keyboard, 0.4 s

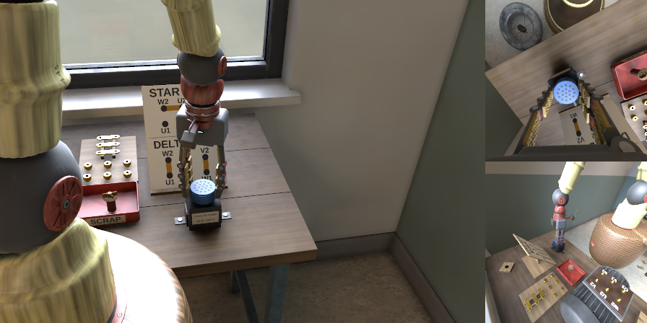R -53 627 783, 0 100 0, -98 0 18, 52. Base. Camera 718, 3 58 81, 100 -5 0

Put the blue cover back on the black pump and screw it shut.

> r1 e47 x12
